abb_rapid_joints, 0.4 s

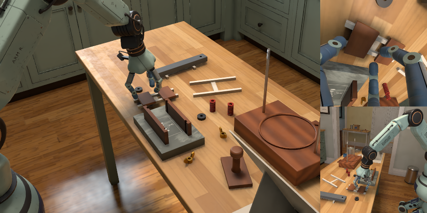R joints -39 35 94 -22 35 49, 448 344 56, 22 2 -98, 97 11 22, 52, tips 0 -60 146, 18 10 146, -18 10 146. Torso joints 228. Base. Camera 221 -783 779, 18 80 -57, 96 -27 -8
MoveAbsJ [-39.0,34.5,93.8,-22.4,35.5,48.9], vmax, fine, tool0;
g_MoveTo 51.6;
Set_thumb [0.0,-59.6,146.5];
Set_index [18.2,10.1,146.5];
Set_middle [-18.2,10.4,146.4];
Set_torso [227.8];
Set_base [0.0,0.0,0.0];

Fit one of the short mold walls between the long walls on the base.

MoveAbsJ [-38.6,37.3,93.8,-24.0,32.9,50.9], vmax, fine, tool0;
g_MoveTo 51.7;
Set_thumb [0.0,-59.5,146.2];
Set_index [18.5,10.2,146.5];
Set_middle [-18.5,10.5,146.3];
Set_base [0.0,0.1,0.0];
